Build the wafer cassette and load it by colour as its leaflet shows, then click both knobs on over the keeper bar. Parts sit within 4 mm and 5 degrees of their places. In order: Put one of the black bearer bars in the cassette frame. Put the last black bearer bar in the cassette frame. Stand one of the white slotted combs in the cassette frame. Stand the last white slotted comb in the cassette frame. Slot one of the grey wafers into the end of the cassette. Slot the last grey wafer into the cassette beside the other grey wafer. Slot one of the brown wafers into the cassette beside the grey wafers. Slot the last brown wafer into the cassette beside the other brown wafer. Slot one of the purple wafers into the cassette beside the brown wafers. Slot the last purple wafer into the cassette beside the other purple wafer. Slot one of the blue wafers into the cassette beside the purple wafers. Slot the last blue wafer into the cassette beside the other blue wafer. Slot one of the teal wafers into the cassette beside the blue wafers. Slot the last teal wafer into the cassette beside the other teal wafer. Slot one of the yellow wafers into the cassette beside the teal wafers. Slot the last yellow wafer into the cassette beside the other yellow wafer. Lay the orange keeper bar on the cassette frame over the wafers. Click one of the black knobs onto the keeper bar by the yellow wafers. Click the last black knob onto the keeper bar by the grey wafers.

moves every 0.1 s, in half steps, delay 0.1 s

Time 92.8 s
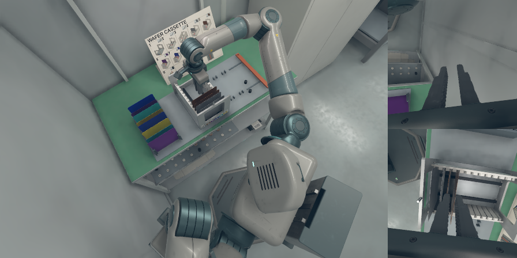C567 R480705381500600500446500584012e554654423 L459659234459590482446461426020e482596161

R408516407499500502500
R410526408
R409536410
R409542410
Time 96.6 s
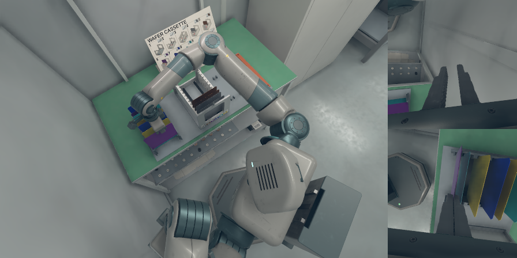C567 R437714338500600500446500584000e499651396 L459659233460590482446461426020e482596161

R513372519
R529390547
R546422578
R557454603
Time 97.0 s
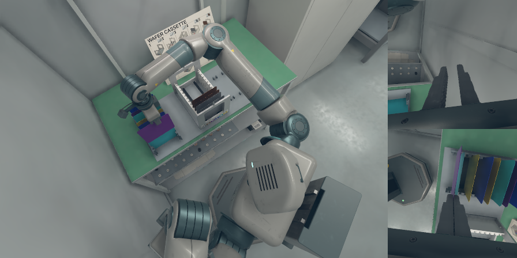C567 R437695339500600500446500584000e503640394 L459659233460590482446461426020e482596161

R566480616e585506563
R568494621
R571500620e599506559
R574506616e604502555
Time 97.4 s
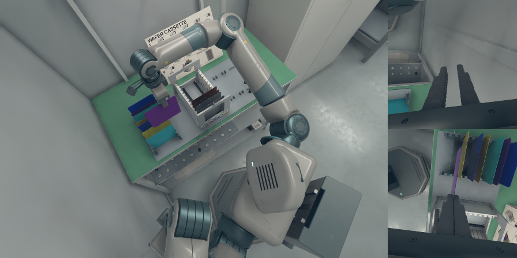C567 R446687356499600500446500584000e517640404 L459659233460590482446461426020e482596161

R583514607e607508551
R594528593e607524551
R601540583e609540552
R604548574e611546548
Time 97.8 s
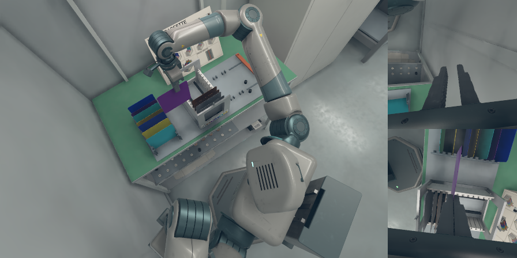C567 R460690377499600500446500584000e535642414 L459659233460590482446461426020e482596161

R608550569e613546541
R609552565
R597546557
R578536544
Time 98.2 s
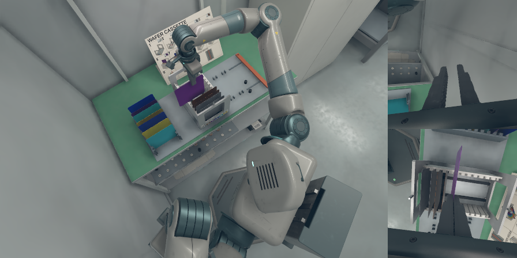C567 R478698390499600500446500584000e555649422 L459659234460590482446461426020e482596161

R552524527
R527512513
R511504504
hold
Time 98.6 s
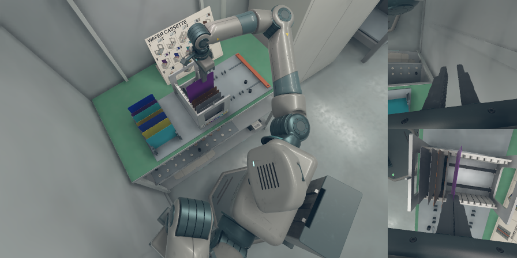C567 R488703396499600500446500584000e566655424 L460659234460590482446461426020e482596161

hold
hold
R501508498
R501520498
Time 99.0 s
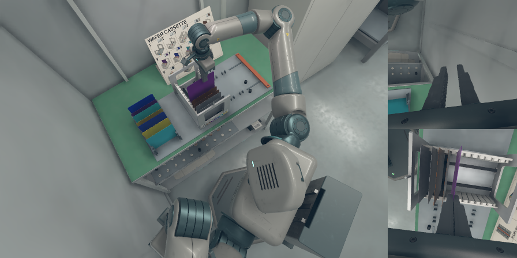C567 R489704397500600500446500584000e567655425 L459659234460590482446461426020e482596161

R501536498
R501548498
R503566499
R503582499
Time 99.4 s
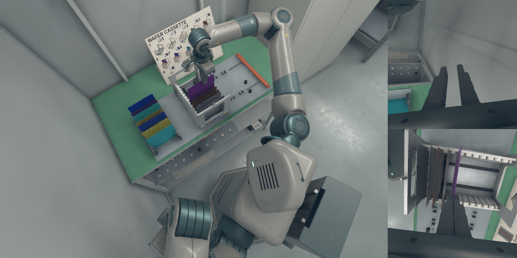C567 R488710397500600500446500584000e567658425 L459659234460590482446461426020e482596161

R503586499e504532506
R501580498
R501560496
R501540498500500500512
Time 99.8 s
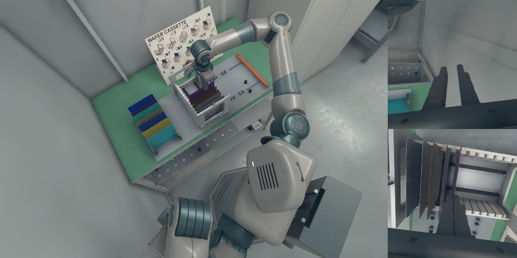C567 R488724397500600500446500584000e568663426 L459659234460590482446461426020e482596161

R503520497
hold
hold
R501498498
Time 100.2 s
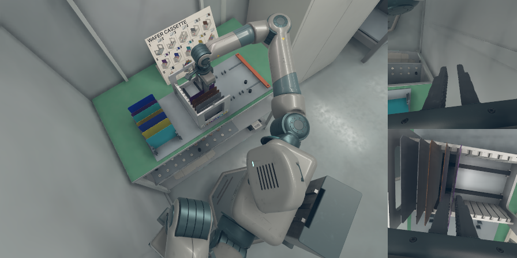C567 R489728397500600500446500584012e568666427 L459659234460590482446461426020e482596161

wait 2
R501480498
R501460498
R499424497
R491404495
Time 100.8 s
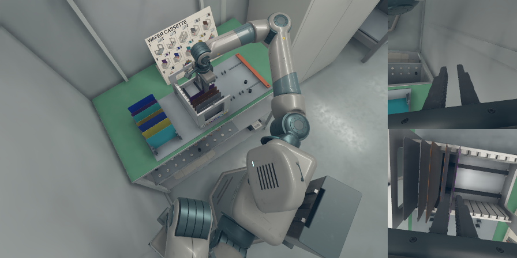C567 R488725397500600500446500584012e568665427 L459659234460590482446461426020e482596161

R458412488
R422438481e416454486
R392468476
R378486475
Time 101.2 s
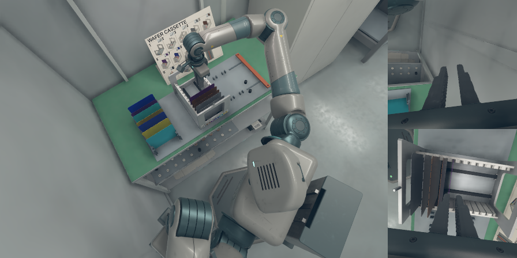C567 R481712395500600500446500584012e561658425 L460659234459590482446461426020e482596161

R374498474
R373502471
R375510472
R375520472
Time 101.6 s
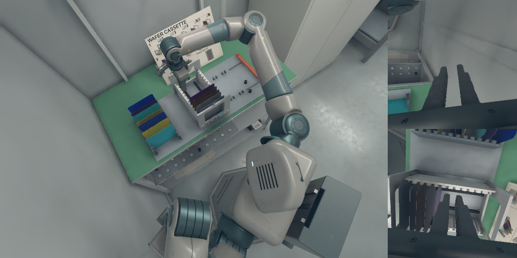C567 R459711391501600499446501584012e540654420 L459659234460590482446461426020e482595161

R375528472
R374530474
R376532475
R376530475e391512435
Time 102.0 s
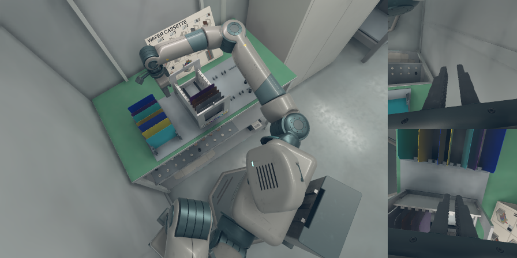C567 R438715386501600499446501584012e520656413 L459659233459590482446461426020e482596161

R378532475
R382528476
R403526481
R429518485
